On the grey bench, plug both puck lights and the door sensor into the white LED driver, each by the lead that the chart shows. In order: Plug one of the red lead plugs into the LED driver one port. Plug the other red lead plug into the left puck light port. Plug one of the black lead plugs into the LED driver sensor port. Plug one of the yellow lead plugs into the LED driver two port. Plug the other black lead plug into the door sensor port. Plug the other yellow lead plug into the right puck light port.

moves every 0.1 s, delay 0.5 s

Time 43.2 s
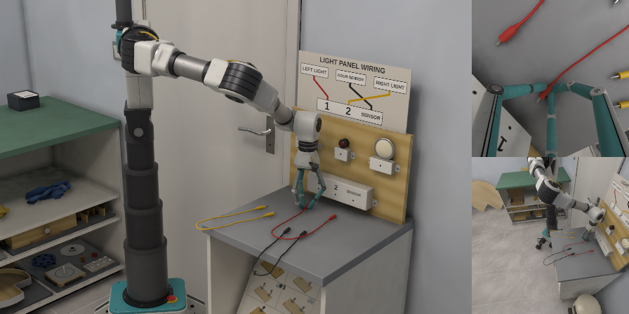C521 R558730739500600500405500530006t500486697i506505696m496505696e503609683

hold
Ri488488494
hold
R499501501m509486495
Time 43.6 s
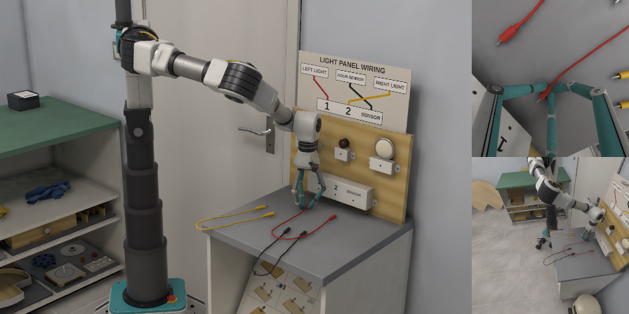C521 R558730739500600500405501530006t500486697i506505697m495505696e503609683

R498497501500502500500
R498491501501504499500
R498482500503509498500
R496474499505513496500t500513496i493490496m505488496
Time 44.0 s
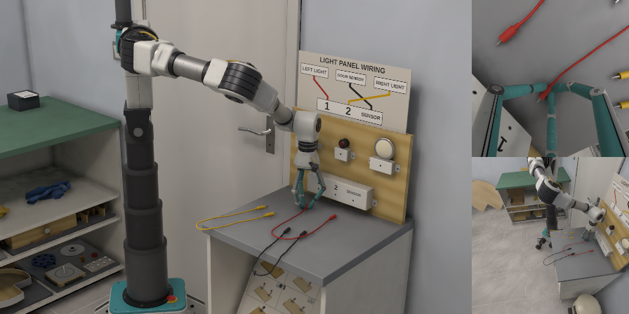C521 R558730739500600500405501530006t500486697i506505697m496505696e503609683

R490470495507517495500t500511497i497493498m502490498
R486472493508518494500t500512496
R489481496507517495500t500513496
R495491501506513497500
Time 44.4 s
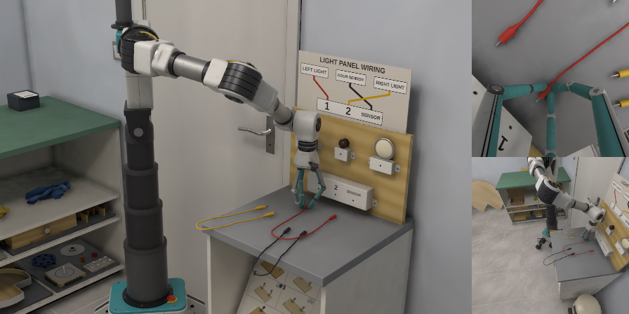C521 R558729739501600500405501532005t500486698i506504697m495504697e503609683

R499498505503508498500
hold
hold
Rt500514495i497493498m501490497
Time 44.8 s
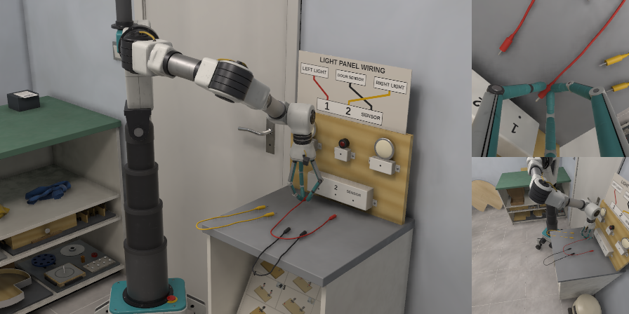C521 R556721738507600507413503549006t500485698i506504697m494504697e496606675

hold
hold
R505499507500499500500e507497507
R511499514500498500500t500514495i498492498
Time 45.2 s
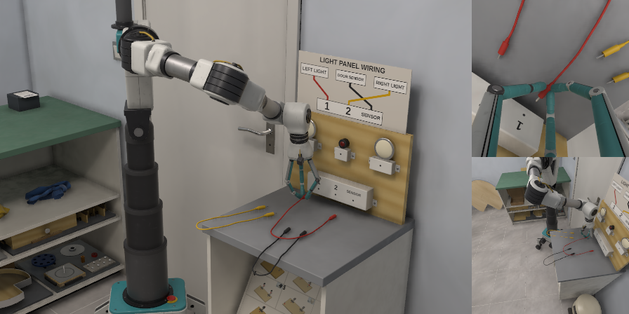C521 R556720738510599509418503557006t500485698i506504697m494504697e493606671

R516499518
R516499519500498500500
R513499516
R509499513
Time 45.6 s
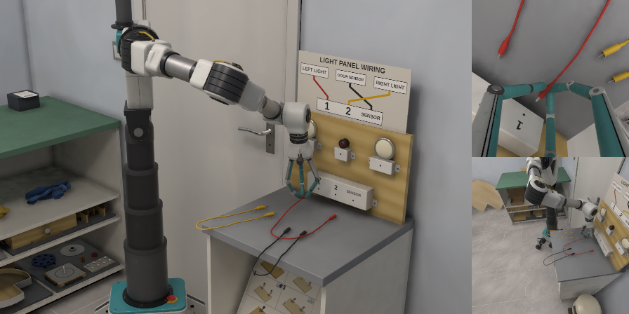C521 R556720738510599509418503557006t500485698i506504697m494504697e493607671

R507499510
R505499508
R503498505501500499500
R501497503502500498500
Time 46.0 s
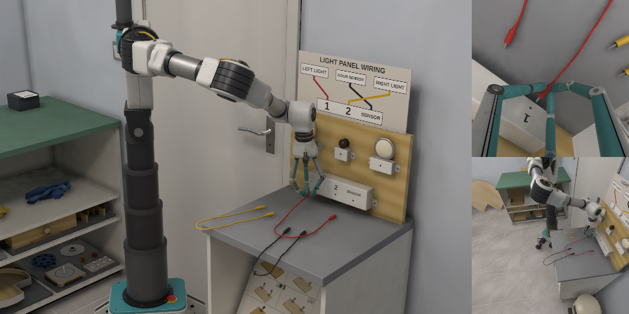C521 R561720744510599510417503555006t500486698i506504697m494504697e498606676

R500495502503500497500
R501494503504500497500t500515495i498491498m501491498
R502494504504500497500
R502495505503500497500i496490497m502490498
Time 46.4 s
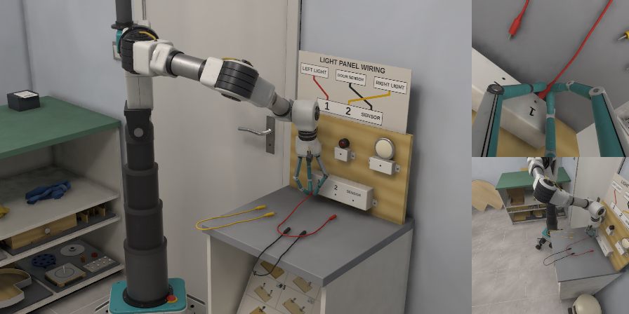C521 R564720747510599510416503555006t500486698i506504697m494504697e500606679

R503496507503500497500t500517494i493489496m504489497
R503496508t500519493i491487494m506487496
Rt500518493i490487493m506487495
Rt500517494i490487494
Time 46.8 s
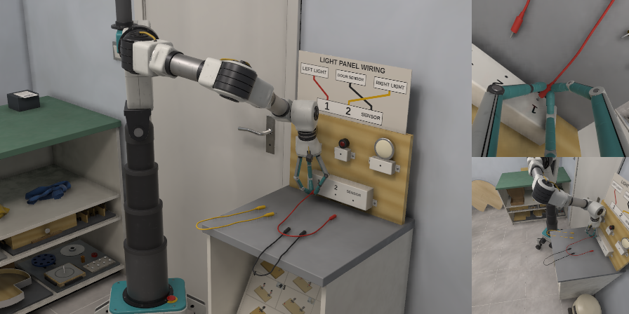C521 R564719747512598513416503555006t500486698i507504697m494503697e499607678

Rt500516494
hold
hold
R500497502503500497500t500509497i495494497m502493498
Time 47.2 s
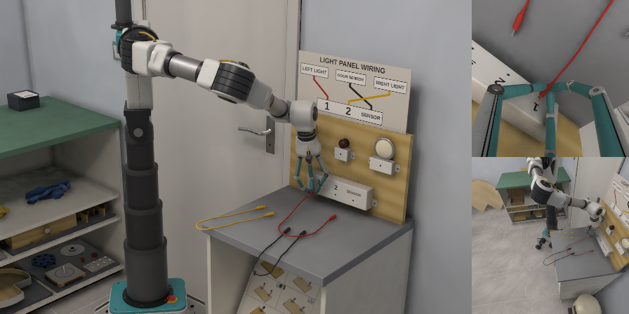C521 R565719748515598516417504555006t500486698i508503697m495503697e498607677

R498498500506501495500t500501500i500501500m500501500
R496498498511502492500t500499500i501501500m499501500
R495500497515502489500t500499500i501500500m498501500
R494501495518503487500t500498500i501500500m497501500
R494502494520503485500t500497500i502500500m497501500
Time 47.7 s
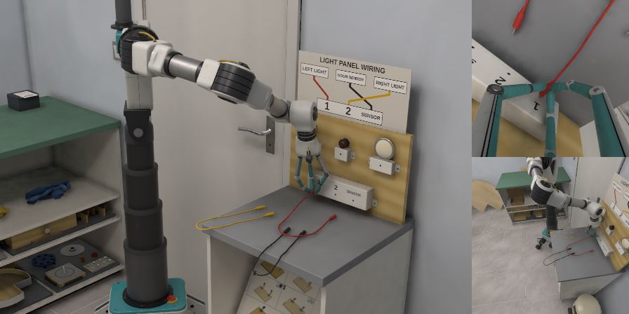C521 R565719748515598516417504555006t500485698i508503697m496503697e498607677

R494503494521503485500t500494500i508505500m490505501
R494504494521503485500t500495501i510506501m489505502
R495504494521503485500m491505502
R495504495520503485500t500499501i500501501m499500501
